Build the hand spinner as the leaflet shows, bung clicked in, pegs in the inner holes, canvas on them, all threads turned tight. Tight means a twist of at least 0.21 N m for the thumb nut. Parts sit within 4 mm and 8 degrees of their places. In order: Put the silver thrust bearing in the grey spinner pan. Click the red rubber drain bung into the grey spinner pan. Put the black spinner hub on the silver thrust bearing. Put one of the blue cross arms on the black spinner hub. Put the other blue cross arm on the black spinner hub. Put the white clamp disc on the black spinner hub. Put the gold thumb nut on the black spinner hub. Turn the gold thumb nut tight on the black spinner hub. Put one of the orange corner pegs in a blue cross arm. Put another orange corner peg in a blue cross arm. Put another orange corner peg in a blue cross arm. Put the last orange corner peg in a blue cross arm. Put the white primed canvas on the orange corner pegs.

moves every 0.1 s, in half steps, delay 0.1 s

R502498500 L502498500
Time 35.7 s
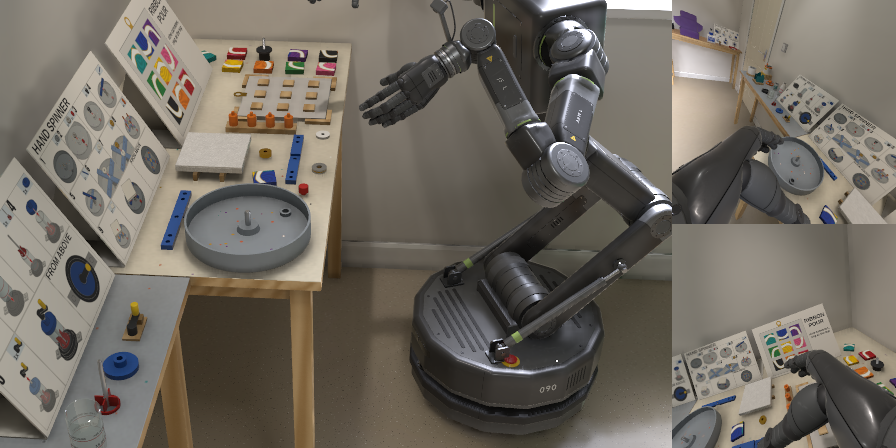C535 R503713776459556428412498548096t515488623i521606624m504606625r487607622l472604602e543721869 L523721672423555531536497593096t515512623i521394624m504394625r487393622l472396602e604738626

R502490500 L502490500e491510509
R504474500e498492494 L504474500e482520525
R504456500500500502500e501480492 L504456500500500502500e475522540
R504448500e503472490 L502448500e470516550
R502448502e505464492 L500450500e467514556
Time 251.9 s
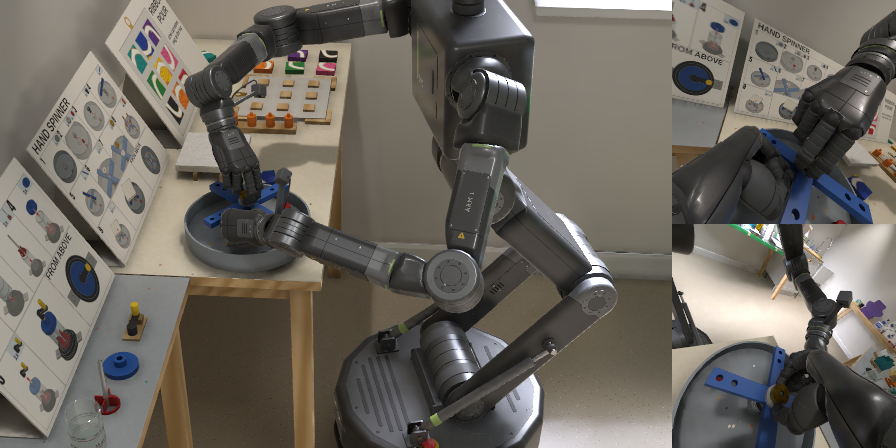C535 R458766654500600501537501407021t513531623i524567625m506565624r490540563l479539557e473716747 L458774645501550586600500499000t521456580i519461620m506457574r490459566l478461560e553756570

R504496502498592500500r500500497
R504496500498586502500r500500497l500500498e499454532
R504496502498580502500r500500497l500500498
R504496502498578502500e498470502 Li499498501
R504498502498584500500r500501498l500501498
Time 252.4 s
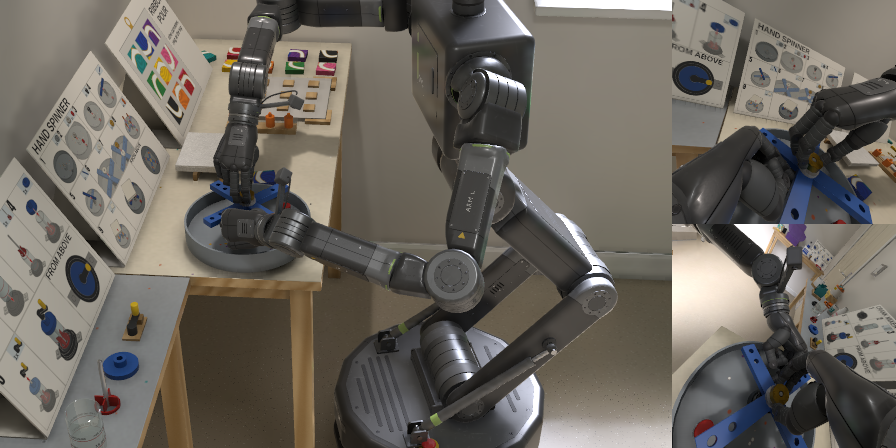C535 R458766654500600501466501406021t514530623i524567625m507565624r491540559l479539553e473708754 L458774645501550586600500499000t521456580i519460620m506457574r490459566l478461560e553756570

R504498500498588500500
R504498500500598502500
R504498500500612502500t505514496r499501499l500501499e492510421
R504496498500626502500 Li500499501
R502496498500632502500
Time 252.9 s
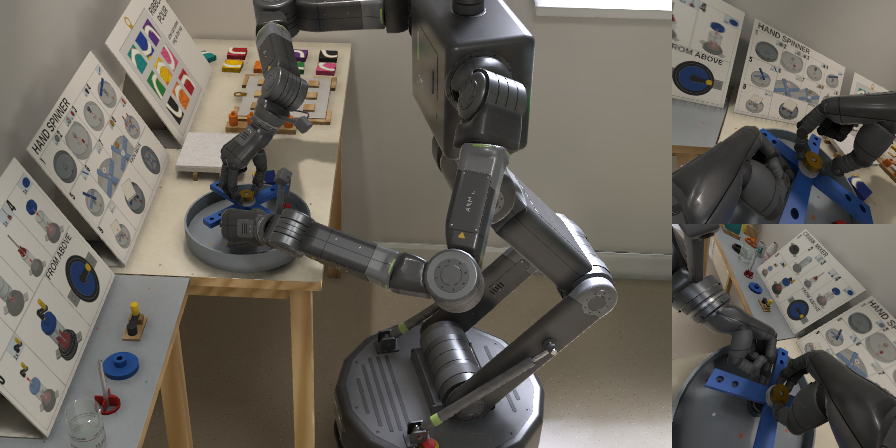C535 R459766654501600500410500456021t514530623i524567625m507565624r490542557l478541551e472709746 L458774645501550586600500499000t521456580i519460621m506457574r490459566l478461560e553756570

R504496498502612502500t502508498i499496499m500497499e509520394
R504496500502562502500t500501500i500499500m500499500
Rt500499500i500501500m500501500
Rt501499500i500502500m500502500 Li499498501
R500496502500476500500t501498500i500502500 Li499497501
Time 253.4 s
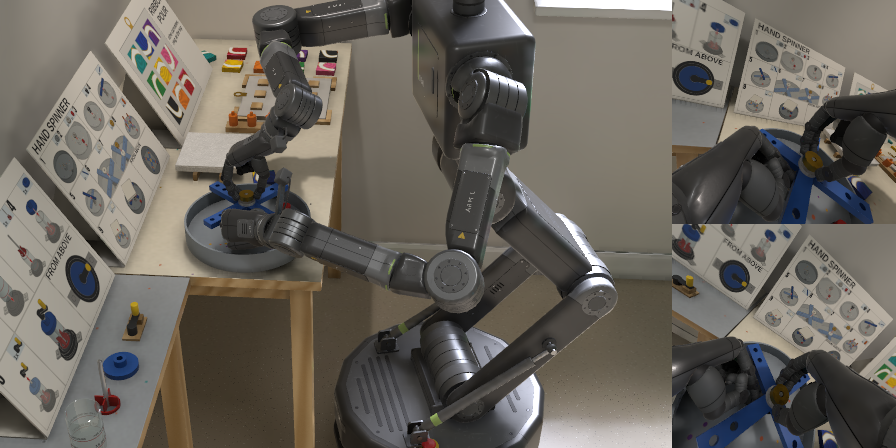C535 R459766654500600500401500516025t513528624i524568625m507566625r490542557l478541551e473713728 L458774645501550586600500499000t521456580i519461621m506457574r490459566l478461560e553756570

R500498502500428500500t501498500i500503500m500502500
R500498504500388500500t500497500m500503500e492476598 Li499496501
R500498506500372500500t500498500i500501500
R500496504500378500500t500498500r500499502l500499501
R500496502498390500500t501498500r501498503e507474567 Li499497502
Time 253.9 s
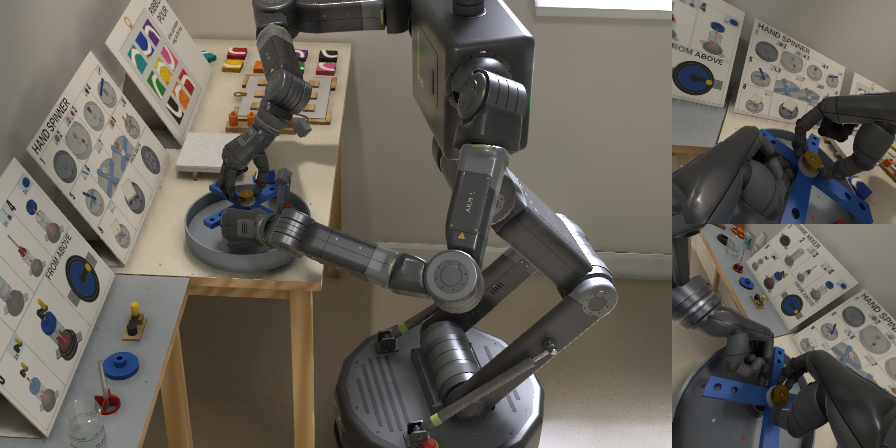C535 R459766654500600501422501437031t514525624i524571625m507570625r490541557l478541551e472709748 L458774645501550586600500499000t521456580i519460620m506457574r490459566l478461560e553756570

R502496502498404500500m500501500r500499506l501499505
R500496504498414500500t501498500r500500504l501499504 Li499498501
R500498502498418500500t501499501r500500502
R498496502498422500500r500500502l500500502
R498496500498422498500r500500502l500500502 Li499499501
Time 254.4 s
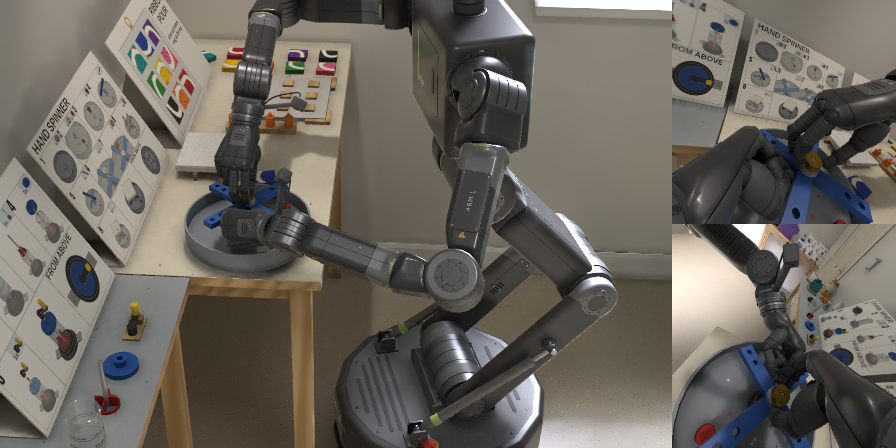C535 R458765653499600501486501401034t515523624i524571625m507571625r490540563l479539556e473706754 L458774645501550586600500499000t521456580i519460620m506457574r490459566l478461560e553756570

R500498500498414498500r500500502e500566470
R500498500498408500500r500500502l500500502e504590448
R502500502500398500500t500505500i500496500m500497501l500500502e506582422
R502498502500384502500t500506500i500495500m500496501
R504498502500392500500i500495500m500495500 Li499497501
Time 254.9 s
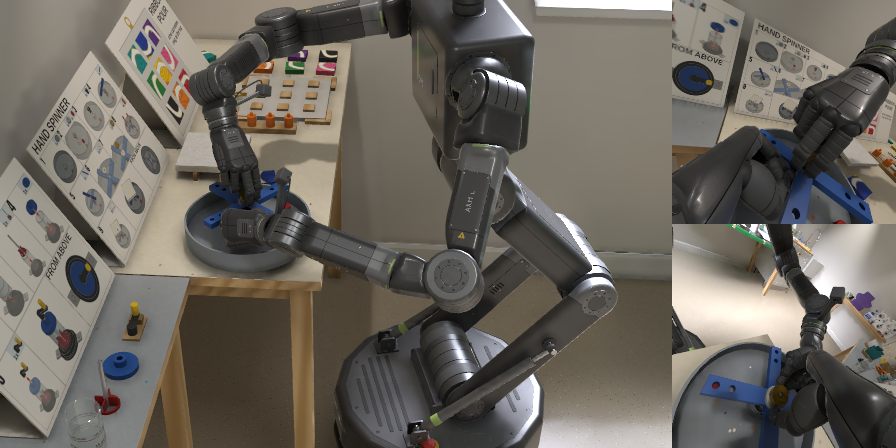C535 R458765653500600500553500415029t515525625i524569625m507569625r490540566l478539559e473720745 L458774645501550586600500499000t521456580i519461621m506457574r490459566l478461560e553756570

R502496500500434500500t500504499i500498500m500498499 Lm500499500
R500496502502492500500t501510497i499496499m499496498r500500498l501500498
R500498506502546502500t501517495i499493498m499494498r500500497 Li499497502
R502498506500582502500r500500497l501500497
R502498504500598502500t502515496i499491498r500500497e503504593
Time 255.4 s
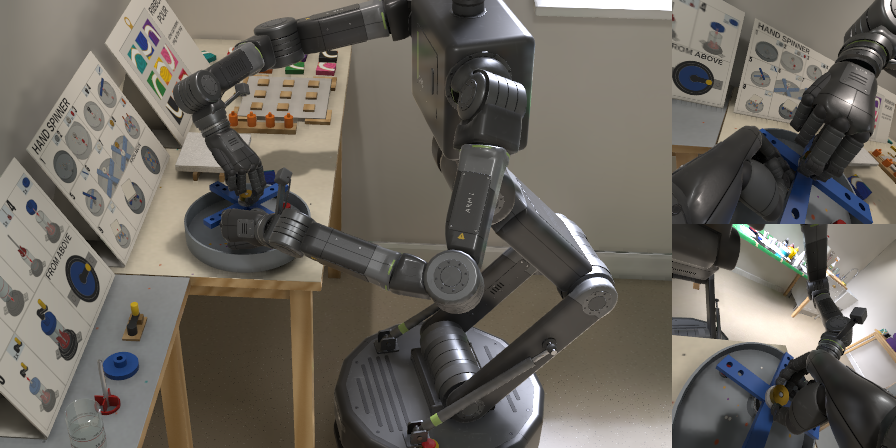C535 R458765653500600500562500421021t514530624i524566625m506565624r490540563l479539557e474722739 L458774645501550586600500499000t521456580i519461621m506456574r490459566l478461560e553756570

R504498504500600500500m500495498r500500497l501500498 Li499498501
R504498504498596500500t503513497i498492498r500500497l500500498
R504496502498586500500t503511497i498494498m500497499r500500497l500500498 Li499497501
R502496502498554500500t504509498i499495499l500500498 Li498494502
Rt504507499m500498500r500501498l500501498 Li499495501
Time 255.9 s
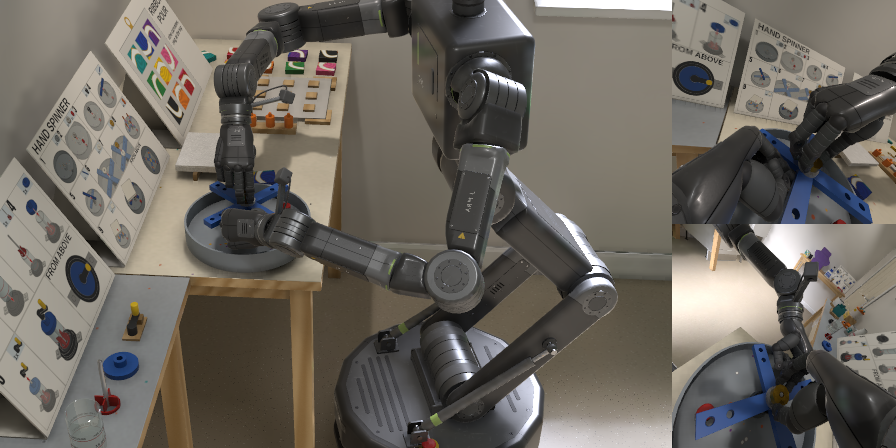C535 R459765653500600500494500400022t513529624i524566625m506565624r490540559l479539554e475720754 L458774645501550586600500499000t521456580i519460621m506456574r490459566l478461560e553756570

Rt503506499i499496499m501499500 Li498493502
Rt503504499i499497499m501500500r499502500l500501500
R502498502500500502500 Li498494503
R504498502500522502500t502504499r500501502l500500502 Li498494503
R504498502500556500500r500500502e502502504 Li498495503
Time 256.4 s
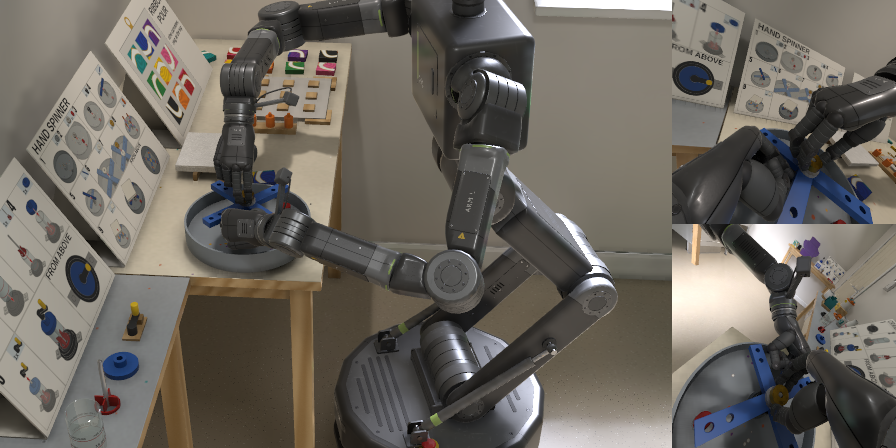C535 R458765653500600500491500400023t515528624i524567625m507565625r490542558l479540553e475720754 L458774645501550586600500499000t521456580i518459621m506456574r490459566l478461560e553756570

R504498504500582500500t502507499i499496499m500499500 Li499497502
R504498504500596500500t503509498i499495499m499497499r500500499l500501499 Li499498501
R504498502500602500500t503510498i499494499r500501497l500501498
R504500500500610500500t503508498
R504498500500618502500t503507498i499495499r500501498l500501498
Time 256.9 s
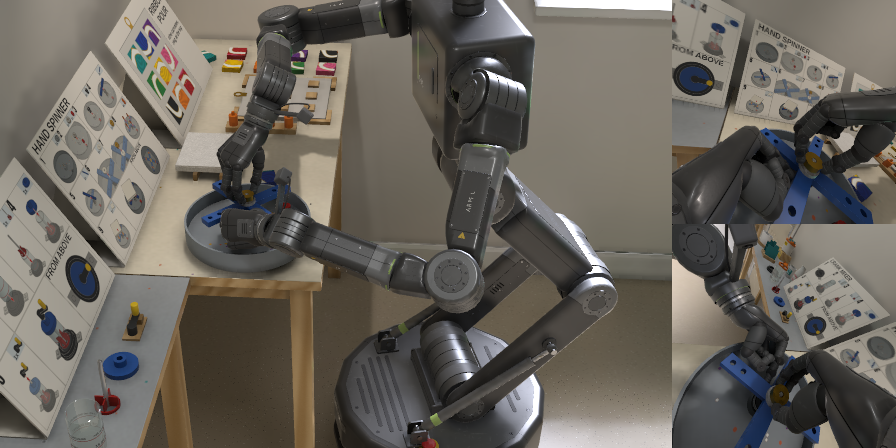C535 R459765654501600500421500439022t515529624i524567626m506565625r490542558l478541553e475723748 L458774645501550586600500499000t521456580i518459622m506456574r490459566l478461560e553756570

R504498500500622502500t503506499m500498500e503520394
R504498500502622500500m501499500l501500500e503502388
R504498502502590500500t503506499e503486412
R504498502502546502500t503505499i500497499r500499501l501499501
Rt503503499m500499499r500499502l500499502
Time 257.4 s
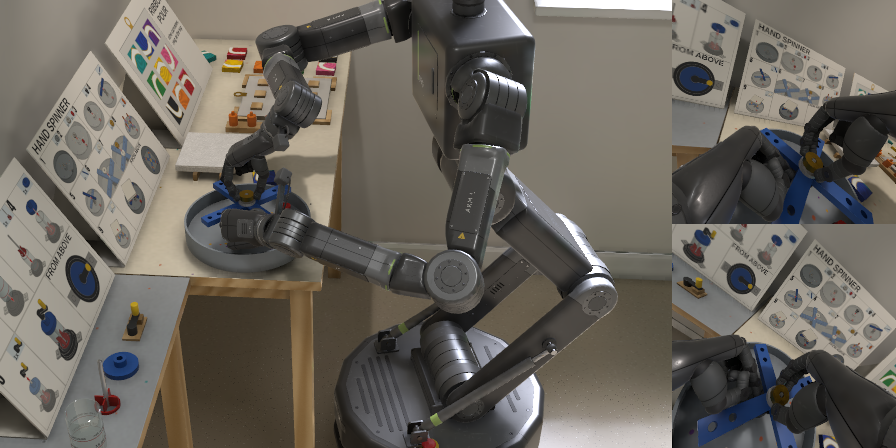C535 R459765653500600499401500516023t514529625i523567626m507566625r490543557l479541552e475724729 L458774645501550587600500499000t521456580i518458622m506456574r490459566l478461560e553756570

Rt502503499r500499503
Rl500499502 Li499499500
Ri499497500r500500501
Rt500501500i500499500m500499500r500500499l500500499e496488498
R502498502500498500500t500499500i500501500m500501500
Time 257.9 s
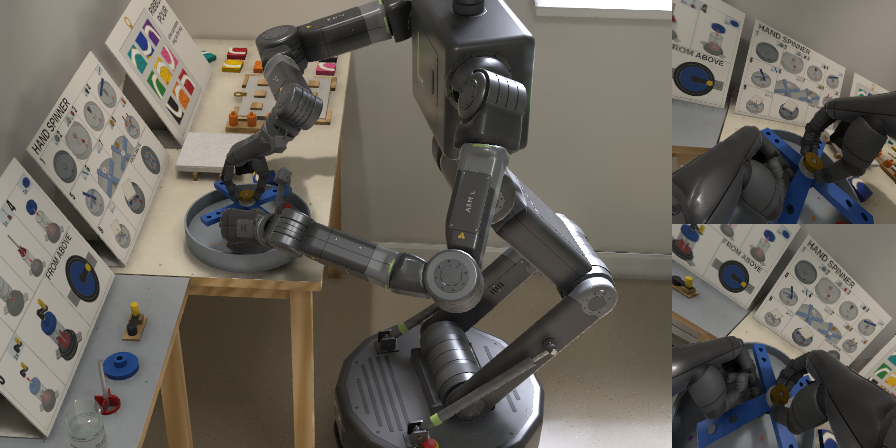C535 R459765653499600500401500516024t514528624i524567626m507566625r490542560l478540554e475723728 L458774645500550586600500499000t521456580i518458622m506456574r490459566l478461560e553756570

Rt500498500i500502500m500502500e496482500
R500498502500482500500t500498500i500502500m500502500 Li500501500
R500498504500438500500t500497500i500503500m500503500e490476555
R500498506500396498500t500496500m500503500 Li500502499
R500496506500374498500r500500501l501500502
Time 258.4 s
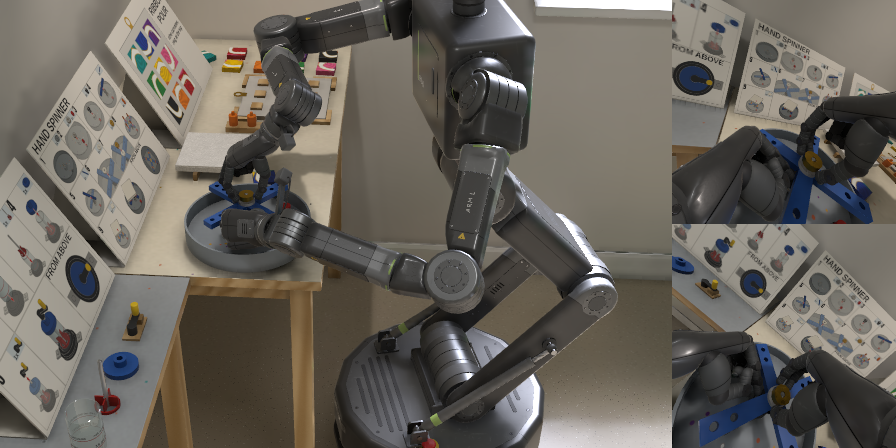C535 R459766653500600501402500480031t514524624i524571626m507570625r490542559l478540553e473718738 L458774645501550587600500499000t521456580i519460621m506456574r490459566l478461560e553756570

R500496504500372500500t501498500r500498503l501499503
R500496504498382502500r500498503l501498503
R500494502496394500500r500498503l500499503 Lm500501500
R500496502496402500500r500500502
R498496502498408500500r500500502l500500502
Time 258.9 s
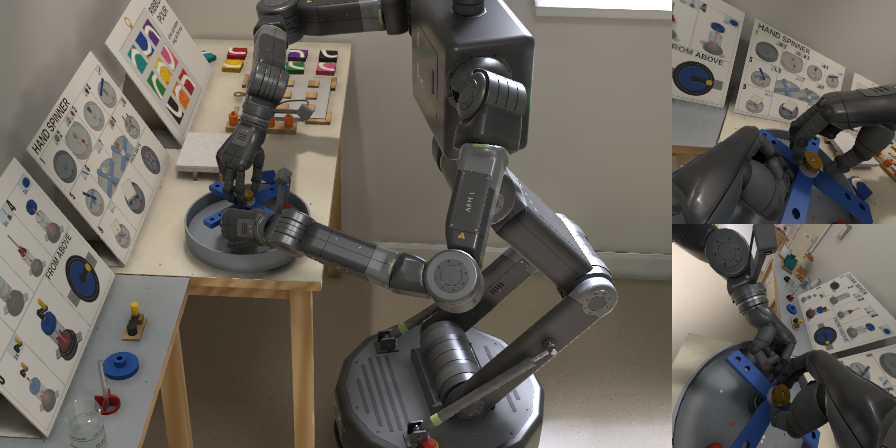C535 R459766654500600501461501408034t515523624i524571626m507571625r490539563l479539557e474715754 L458774645501550586600500499000t521456580i519461620m506457574r490459566l478461560e553756570

R498496502498410500500r500500502
R498496502498410500500r500500502l500500502
R500496500498406500500e500532454
R500498500500404500500t500501500i500497499m500499500r500501501e502544432 Li500501500m500499500
R502498500500392500500t500505500i500493499m500496500
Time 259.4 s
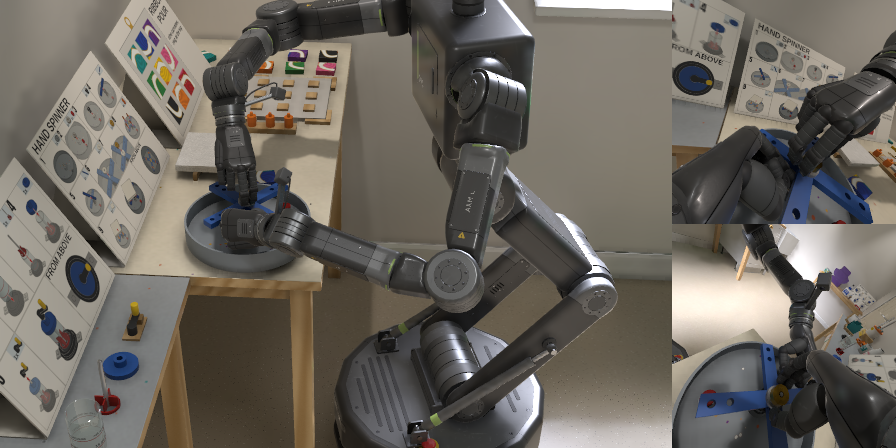C535 R458765653499600500529501404034t515523624i524571626m507571625r490539565l478539560e474718750 L458774645501550586600500499000t521456580i519461620m506457574r490459566l478461560e553756570

R502500500500382500500i500495500m500496500
R502496500498412500500t500504500i500497500m500495500
R502496502500462500500t500503499i499499500m500499500l501500499 Li500499500
R502498506502526500500t501510498i499496499m500497499r500500498l501501498
R502498506502574500500t501516496i499493498m499495498r500500497l501500497
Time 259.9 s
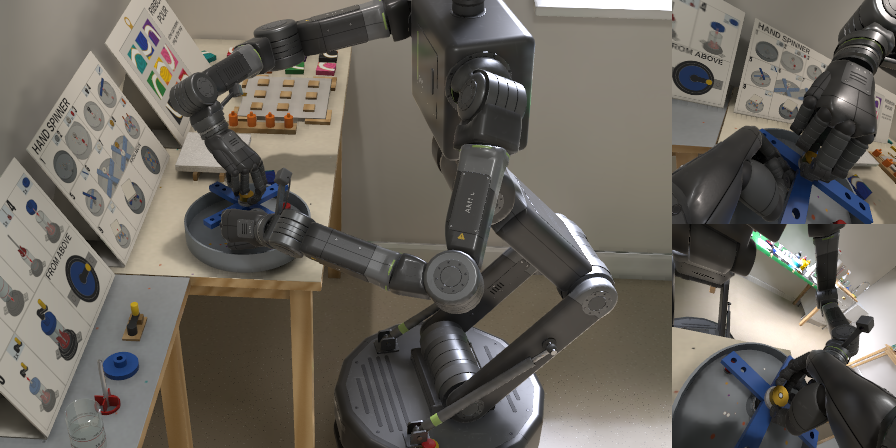C535 R458765653500600500577500437024t515528624i523566625m507566625r490540565l479539559e474721733 L458774645501550586600500499000t521456580i519461620m506456574r490459566l478461560e553756570

R502498506500602500500l501500497e502508596 Li499498501
R502496504500610502500t504515496i499490498m500493498r500500497
R502496504498608502500r500500497l500500497
R504498502498602502500t505513497e508498555
R504498502498600500500t506510497i498493498m500496498r499500497l500500498e514534529
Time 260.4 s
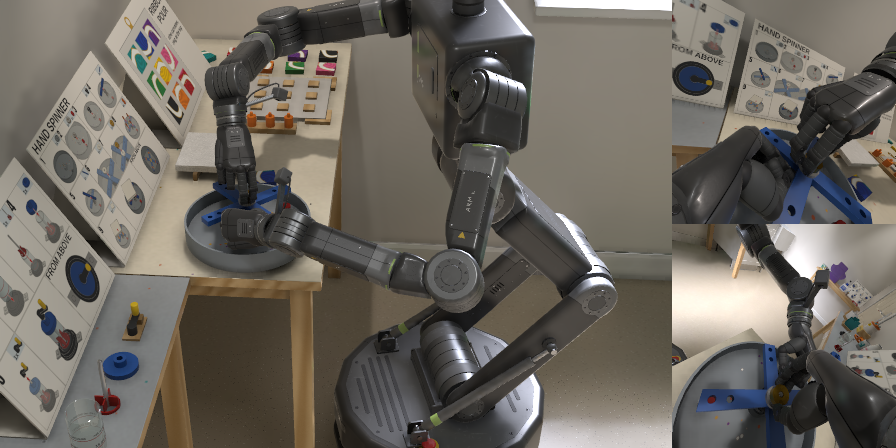C535 R458765653500600501501501400021t512530624i525565626m507565625r491540561l479539554e475721753 L458774645501550586600500499000t521456580i519460621m506456574r490459566l478461560e553756570

R504498502498602500500t506507498i498495498m499497499l500501498e520568502
R502498504498608500500t507504499i499497499m499499500r500501498 Li500501500
R504498502500610502500i499497499l500501499
R504496502500592502500t508508499i498493499m500498500r500502500l500501500
R504498500500554502500t504511498i498492498m500496499r499501499l500501499
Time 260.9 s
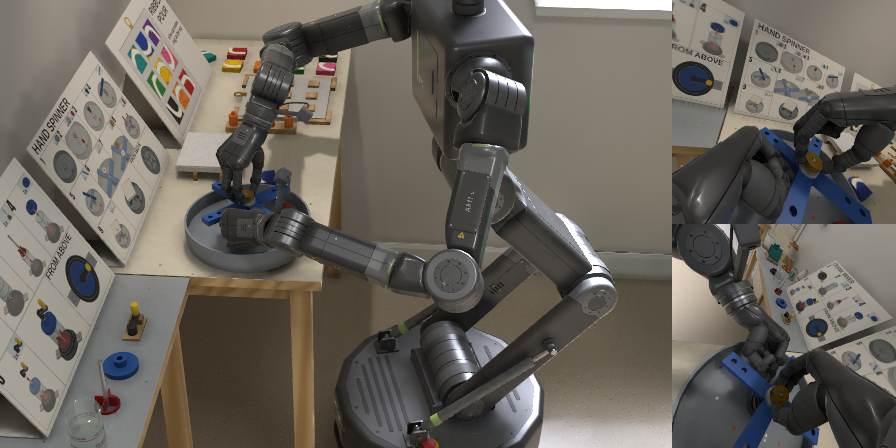C535 R459765654500600500430500429023t515528624i524566625m506565625r490541558l479540552e478731751 L458774645501550586600500499000t521456580i519461621m506456574r490459566l478461560e553756570

Rt504512497m500496498r499501499
Rt505510498i499494499m500497499r500501498l500501499
Rt505508498i499495498m500499499 Li500499500
Rt504506499i499496499m500499500
Rt501502500i500499500m500499500r500500501 Li499498501
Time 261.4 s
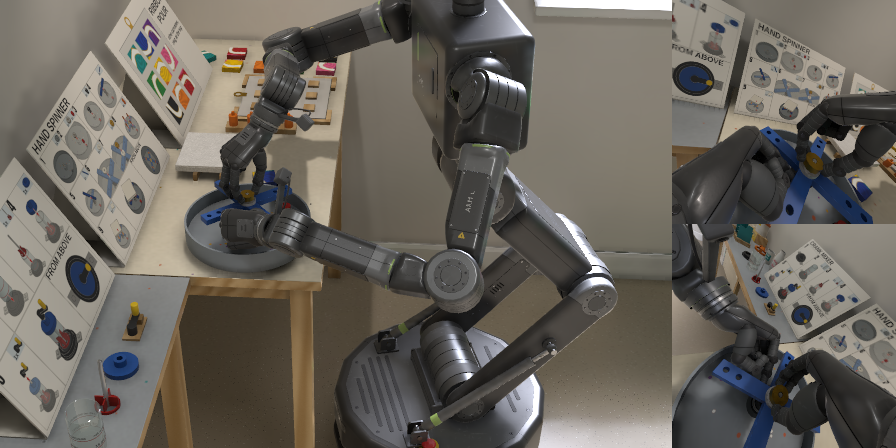C535 R459765654499600500420499440022t514528624i524565625m506565625r490542556l478542551e478733747 L458774645501550586600500499000t521456580i519460621m506456574r490459566l478461560e553756570

Rt500499500i500501500m500500499l500499500
R502498502t500499500m500501500
Rt501499500i500502500m500502500
Rt501498500i500502500m500502500
Rt501495500i500505500m500505500r500499501l501500501
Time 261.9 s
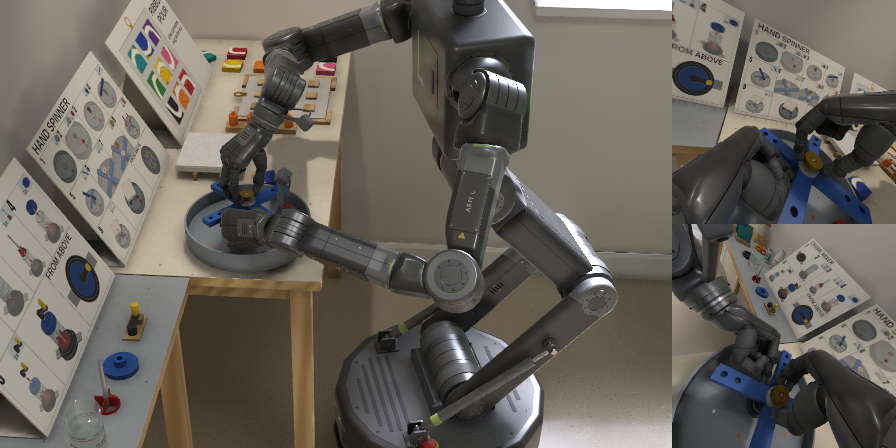C535 R459765654499600500420500440027t514526624i524568626m506567625r490542557l478541551e478733747 L458774645501550586600500499000t521456580i519461621m506456574r490459566l478461560e553756570

Rt501496500m500505500r500500503l500500503 Li499497501
Rr500500504l500499503 Li499496501
Rr500500504l501498506
R502498502500496500500r500500503 Li499496502
R504498502500466500500 Li499497502
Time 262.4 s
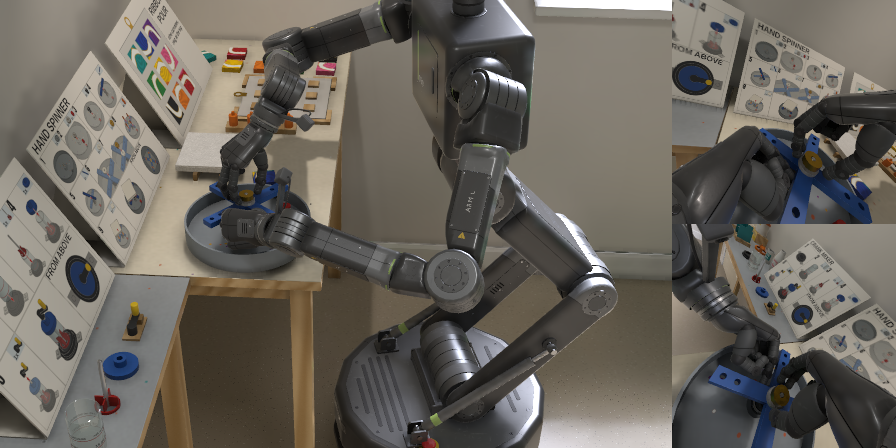C535 R459765654499600500420500440036t515522624i524572626m506572625r490542562l479539557e478733747 L458774645501550586600500499000t521456580i519460620m506456574r490459566l478461560e553756570

R504498502500430500500r500500502l500500502
R502496504500408500500 Li499498501
R502496504498406500500r500499501
R500496504498434500500r500499501
R500496502
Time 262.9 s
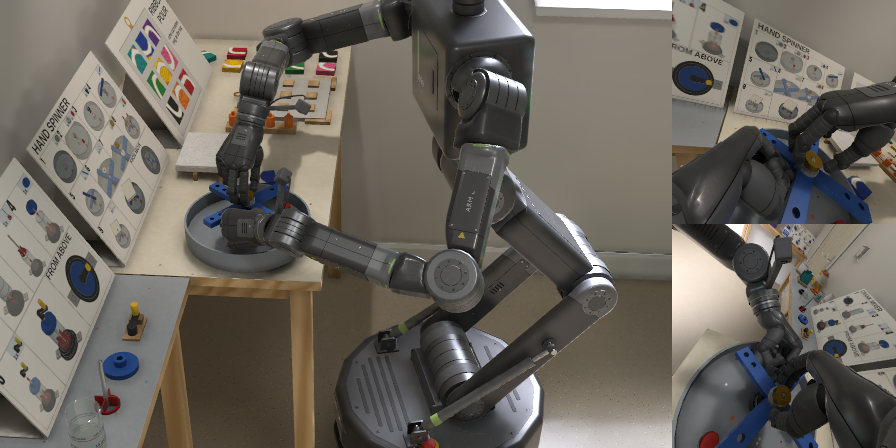C535 R459765654499600500472500404036t515522624i524572626m506572625r490541565l479539560e477729754 L458774645501550586600500499000t521456580i519461620m506456574r490459566l478461560e553756570

R502496502r500499501
hold
hold
Rt500505500i500494500m500496500
Rt500511500i500489500m500490500
Rt500505499i500496499m500496500
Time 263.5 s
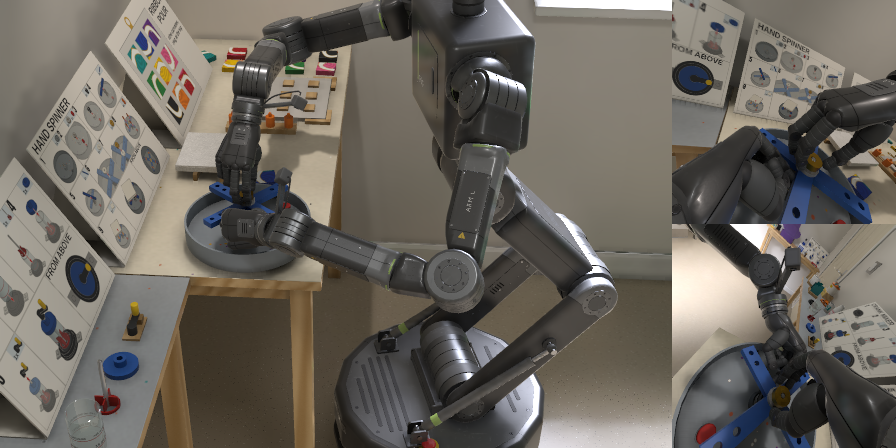C535 R459765654500600500475500403030t515524625i524569626m506570625r490540566l479539560e477729754 L458774645501550586600500499000t521456580i519461620m506456574r490459566l478461560e553756570

Rt501514496i499494498m500494498r500500498l500500498
Rt503527489i498488495m500488494r500500497l501500497
Rt505537482i497482493m499481491r500500497
Rt504530487i498486495m499484493r500500497l501501497
Rt502523491i498489496m500487494r500500497
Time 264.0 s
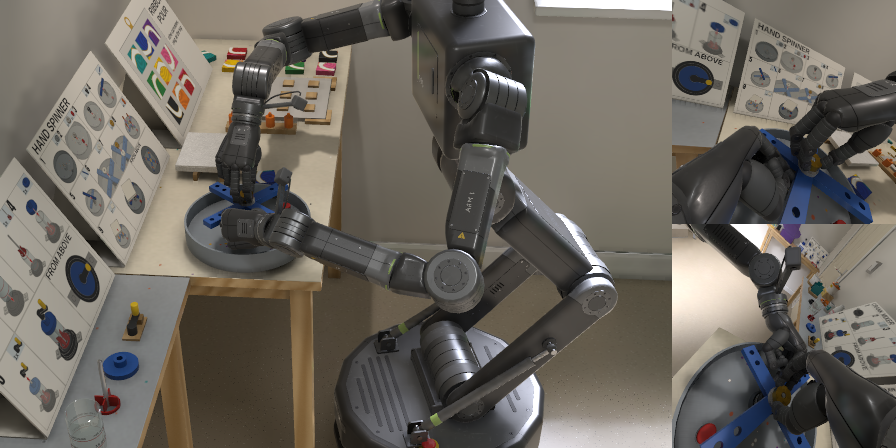C535 R459765654500600500475500403019t515532623i524564624m505567625r490540563l479539557e477729754 L458774645501550586600500499000t521456580i519461620m506456574r490459566l478461560e553756570

R502496502500506500500t503527489i498487496m501485494r500500497l500500498
R502496502500518500500t502523491i498489497m500487495r500500497l500500498
R502498502500530500500l500501498
R502498502500536500500r500501498l500501498
R502498502500536500500t503525490i498488496m500485494r500501498l500501498
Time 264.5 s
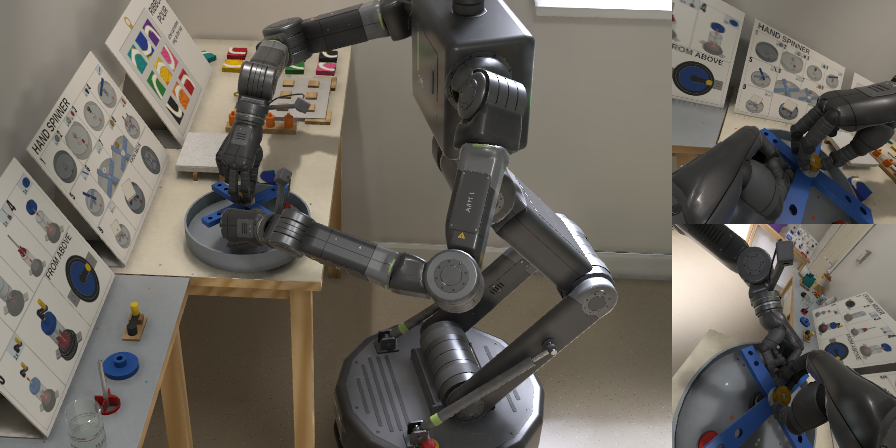C535 R459765653500600500459500409020t514531623i524564625m506567625r490540558l479540553e477730753 L458774645501550586600500499000t521456580i519460621m506456574r490459566l478461560e553756570

R500498502500536500500t505529488i498486495m500483493
R500498502500536500500t506533485i498484494m499481491r499501499l500501499
R502498502500536500500t507535484m499480491
R502498502500536502500r499501499
R500496502500536502500t509535483r500502499
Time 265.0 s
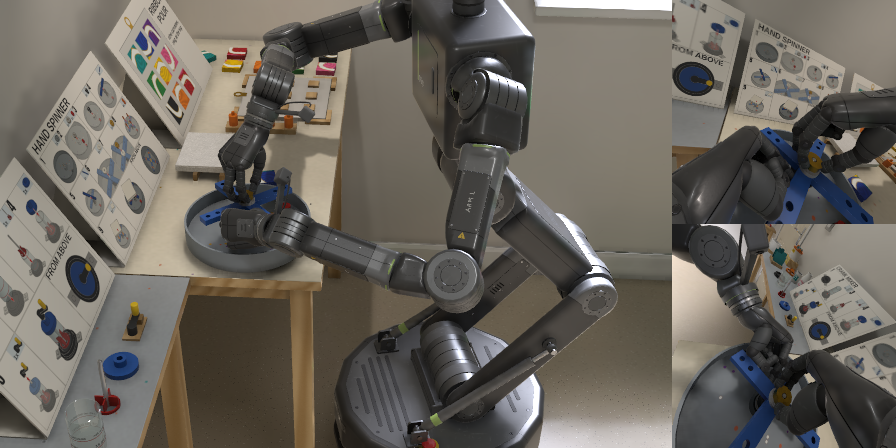C535 R460765653500600500436500423019t511531623i524562624m507568625r490542557l478542551e478731751 L458774645501550586600500499000t521455580i518459621m506456574r490459566l478461560e553756570

R500496504500534500500 Lt500501500i500501500
R500498504500524500500
R500496504500516500500t512535483i497487495m498479490
R500496504502514500500
R502498502500496500500 L502498502
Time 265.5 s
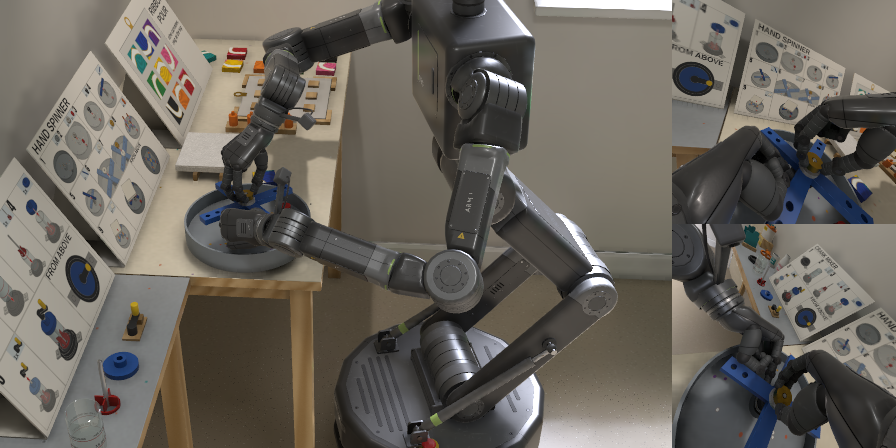C535 R460765653500600500421500439019t510531623i525561624m508568625r490543556l478542551e478733747 L458774645501550587600500499000t521456580i518459622m506456574r490459566l478461560e553756570

Rt513535483m498478490
hold
L504498504i500499500
hold
R500498502500506500500t513535483 Lt500501501
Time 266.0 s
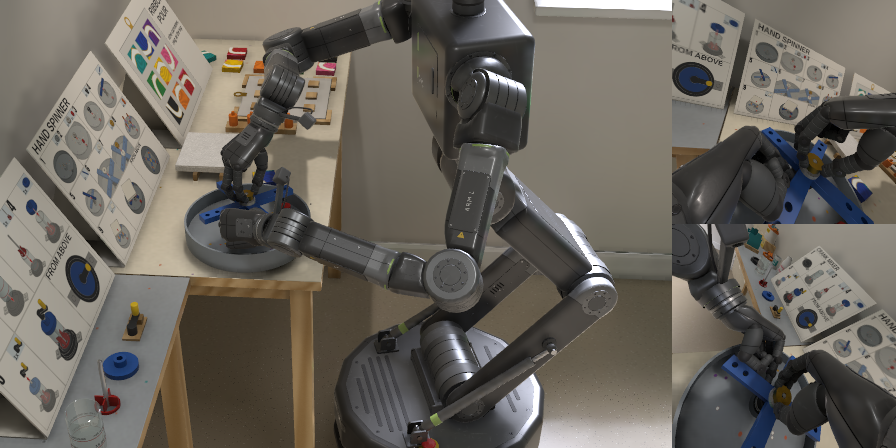C535 R460765653500600499424499436019t512531623i525562624m508568625r490543556l478542551e478733747 L458774645501550586600500499000t521456580i518458622m506456574r490459566l478461560e553756570

R500498502500516500500
R500498502500524500500 Li500501500
R500498502502530500500
R500498502502530500500 Li500502499
R500498502500530500500
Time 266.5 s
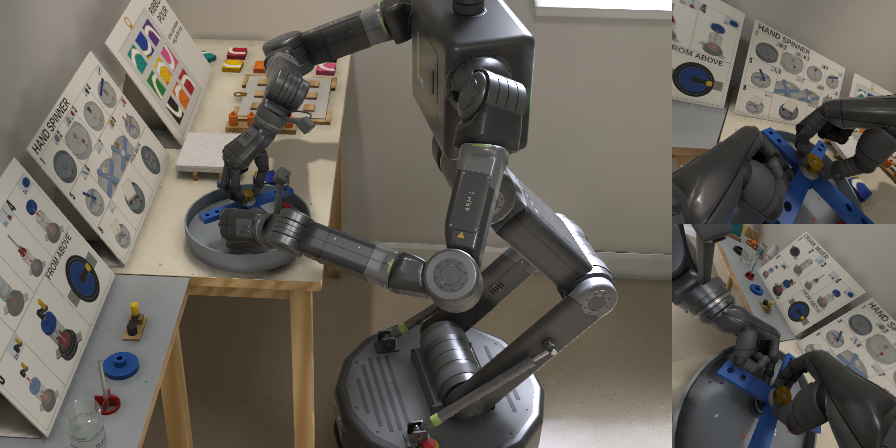C535 R460765653500600500413500450019t514531623i525562624m508568625r490543556l478542551e478734743 L457774645501550586600500499000t521455580i518458622m506456574r490459566l478461560e553756570

R500498502500530500500
R500498502500530500500
R500498504500526500500
R500496504t512536482m497478489
Lt499502501i500502499
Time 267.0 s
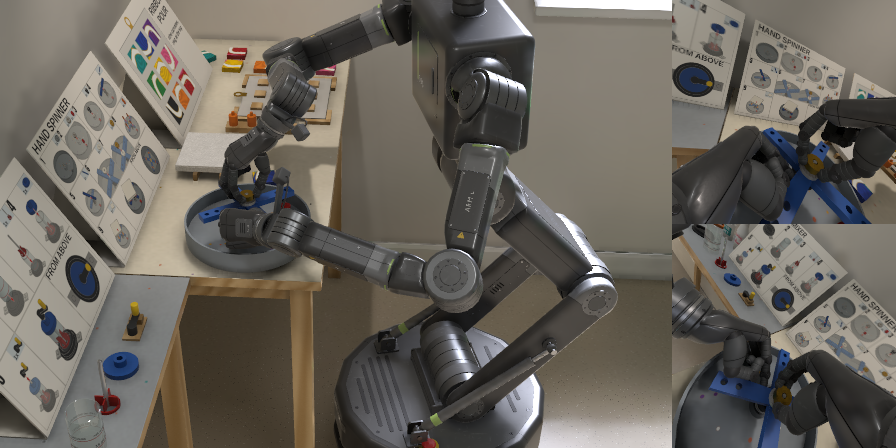C535 R460765652500600500405500468019t514531623i525561624m508568625r490543556l478542551e478735738 L457773644501550586600500499000t521455580i518458622m506456574r490459566l478461560e553756570

hold
hold
R502498502500500500500 Li500502499
Lt500503502
Li500503499
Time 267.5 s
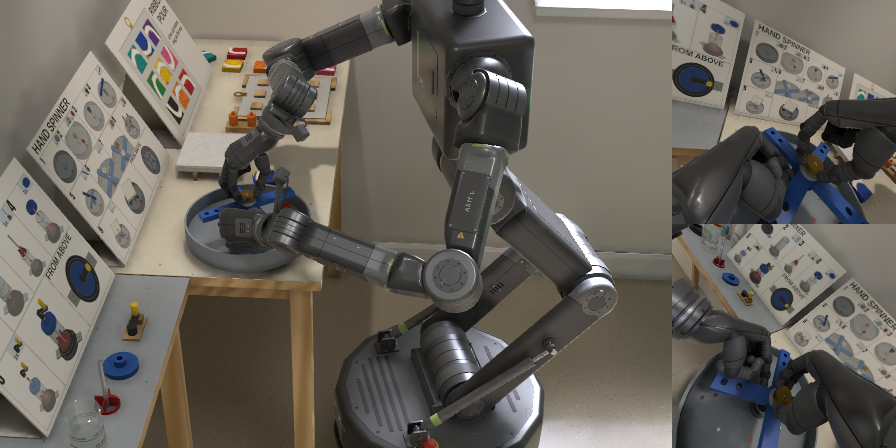C535 R460765652500600500405500468019t514531623i524561624m506568624r490543556l478542551e478735738 L457773644501550586600500499000t521455580i518459621m506456574r490459566l478461560e553756570

hold
R502498502500500500500
hold
Li500502499
Li500501499
Rt510528488i497490497m499484493
Rt503510497i499497499m500494498
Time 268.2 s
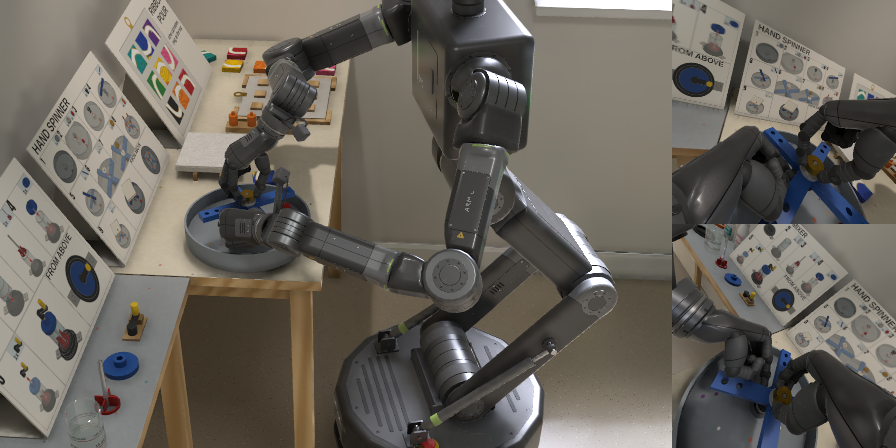C535 R460765652500600500406500467019t515531623i524561624m506568624r490543556l478542551e478735738 L457773644501550586600500499000t521456580i518459621m506456574r490459566l478461560e553756570

Rt500499500i501500500m500501500
Ri501501500m500501500 Li500501500
Rt501499500i500502500m500501500 L504500504
Rt501499500i500503500m500501500
Rt501493500i500506500m500505500r500499501l500499501 Lt500499500
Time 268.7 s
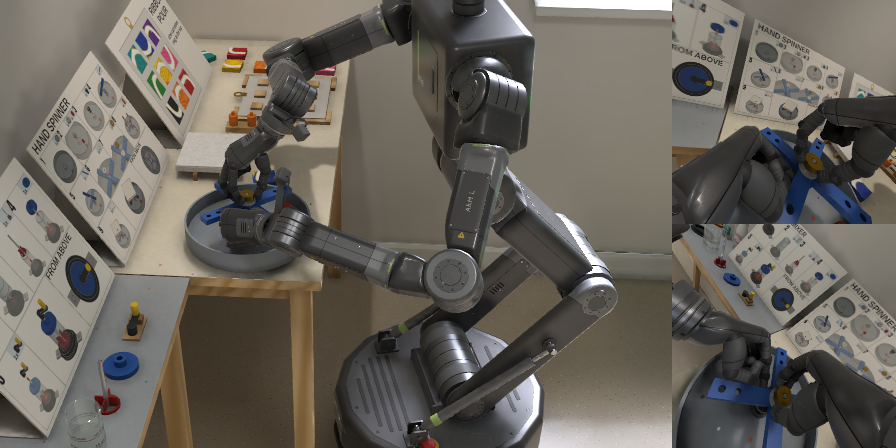C535 R460765652500600500405500467025t514528624i525564624m507571625r490543556l478542551e478735738 L458774645501550586600500499000t521458582i519460621m506456574r490459566l478461560e553756570

Rt501492500i499508500m499506500r500499502l500498504 Lt500498499
Rt501495500i498508500r500498506l500499503 Li500499500
Ri499503501m500500501r500499504l501499505
Rt500500501m500497501r500497504 Li499498501
Rm500496500r500498503l501499504
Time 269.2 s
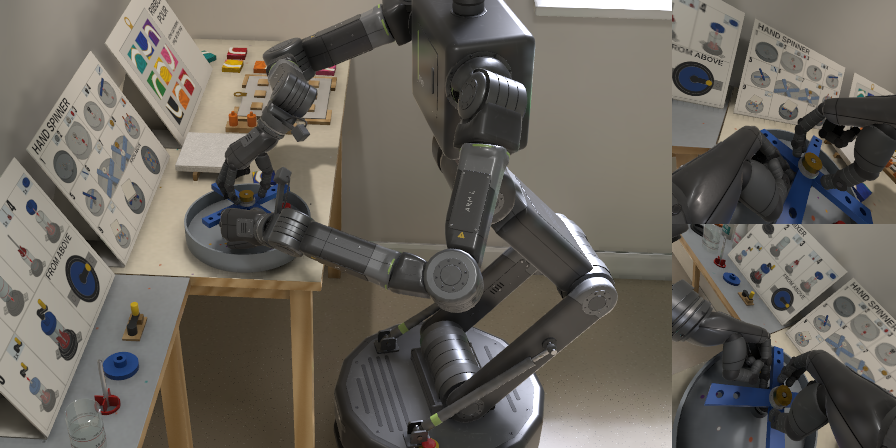C535 R460766652500600500405500468039t515521624i524573625m506576626r490541561l478540556e478735738 L458774645501550586600500499000t521456581i519460621m506456574r490459566l478461560e553756570

Rr500499503l500500502
Rl500500502 Li499498500
Rr500501501
Rr500501501 Li499497501
R502494502r500501501 Li499498501
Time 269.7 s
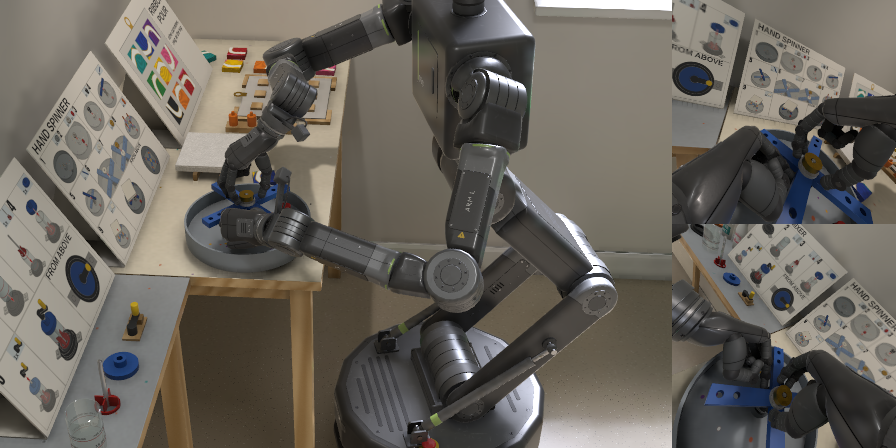C535 R460766652500600500405500468037t515521625i524572625m506573625r490540565l478539560e478735738 L458774645501550586600500499000t521456581i518458621m506456574r490459566l478461560e553756570

R500486504500504500500 L502498500
R499478508 L500498498i500499500
R501474512498504502500 L501498492i500501500
R506474525494506502500 L499492484i499498501
R510476545490508501500 L498486472i499496502
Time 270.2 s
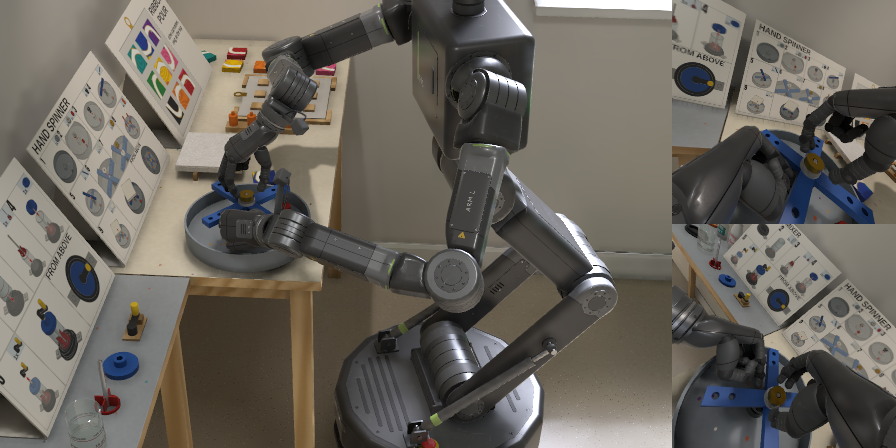C535 R460762654500600499405499470037t515521625i524572625m506573625r490540566l479539560e478734738 L458774644501550587600500499000t521456581i518457622m506456574r490459566l478461560e553756570

R515488567488510501500 L497476464i499495502
R517502584484512501500 L497464460
R519516584484514501500 L497456464i500499500
R516524574486512501500e531524587 L498456470
R512524553490508499500e527516566 L500464478
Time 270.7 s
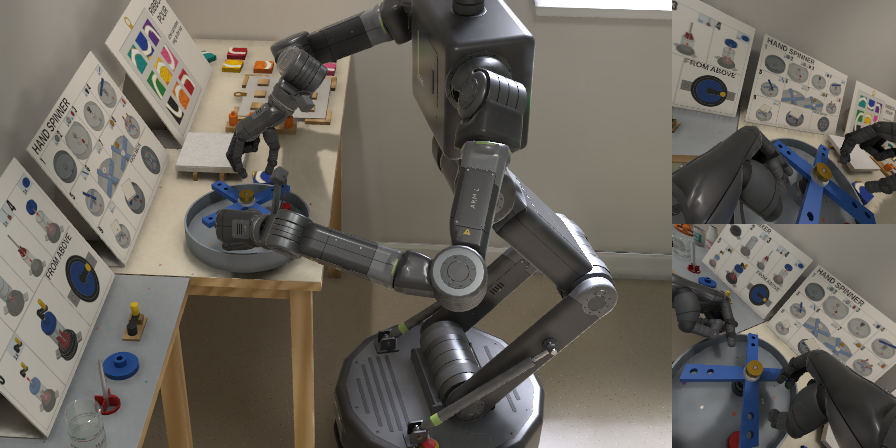C535 R463762670498599487402495480037t515521625i524572625m506573625r490540566l479539560e482739755 L457766634501550586600500499000t521456581i517453624m506456574r490459566l478461560e554752566

R507518535492506499500e521510544 L499476486i500499501
R505510518 L501484492
R503504508 L503492492500496500500
L507494487500492500500i500501500
L514492477500488500500
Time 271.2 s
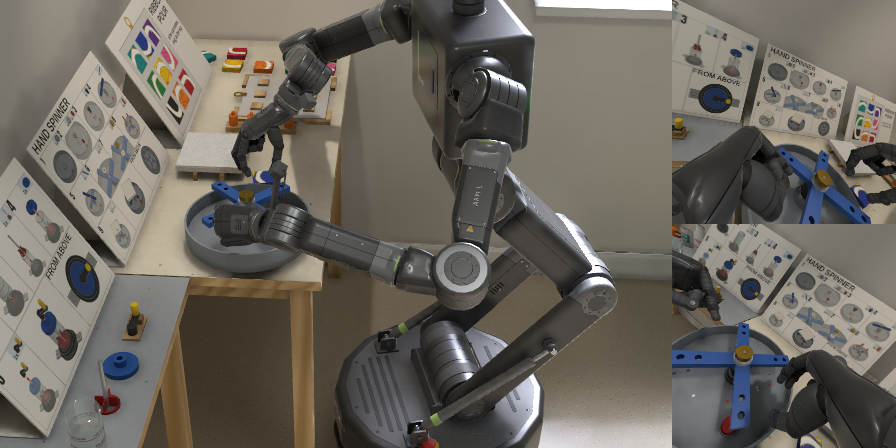C535 R464765676498598482402495483037t515521625i524572625m506573625r490540566l479539560e486741765 L457762631499550586600500501000t521456581i517451625m506456574r490459566l478461560e555749564

L517492469500484500500
L517494467498482500500
L514500473498484500500
L509504485500490500500
L504504494500494500500
